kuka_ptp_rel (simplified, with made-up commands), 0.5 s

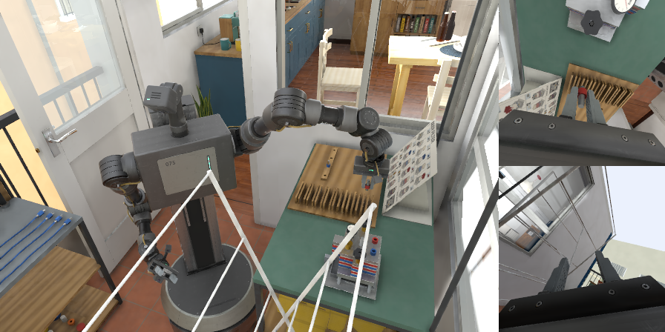R joints -33 -4 0 109 -21 47 116, 344 -174 785, 81 19 55, -31 -67 68, 50. L joints 135 4 115 92 46 52 -54, 437 575 1045, -17 13 -98, -60 -80 0, 16. Torso joints 624. Base. Camera 1220 -90 1862, -77 23 -59, 33 94 -6

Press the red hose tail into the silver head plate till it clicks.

L: PTP_REL {A1 -5.64, A2 3.19, A3 14.47, A4 -16.96, A5 -1.45, A6 7.04, A7 15.46}
L: GRIP(0.5)
